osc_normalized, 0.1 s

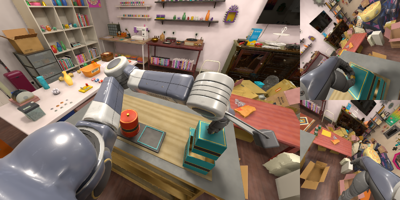R 560 -405 382, 0 0 -100, 97 -25 -1, 96, tips 15 -12 123, 21 106 124, 4 106 125, -13 107 122, -28 104 102. L 417 1 261, 8 1 -100, -93 36 -7, 4, tips 15 -34 124, 24 -54 125, 7 -52 125, -11 -43 56, -22 -42 51. Base. Head 36 40. Camera 103 47 587, 62 45 -64, 58 -81 0

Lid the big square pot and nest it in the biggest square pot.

[0.000, 0.003, 0.001, 0.000, 0.000, 0.000, -1.00, 0.000, 0.000, 0.000, 0.000, 0.000, 0.000, 0.000, 0.000, 0.000, 0.000, 0.000, 0.000, 0.000, 0.000, 0.000, 0.003, 0.001, -0.018, 0.000, 0.000, 0.000, 1.00, 0.000, 0.000, 0.000, 0.000, 0.000, 0.000, 0.000, 0.000, 0.000, 0.000, 0.000, 0.000, 0.000, 0.000, 0.000, 0.000, 0.000, 0.000, 0.000, 0.000]
